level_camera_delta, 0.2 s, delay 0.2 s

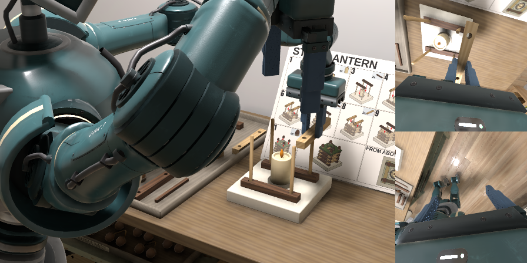R 107 293 728, 0 100 0, 26 0 -96, 110. L 237 611 1252, -1 100 0, 84 1 -54, 19. Base. Camera 799, 0 44 90, 100 1 0

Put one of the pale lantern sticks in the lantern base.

R500500500 L483507511500500500481 B500500500
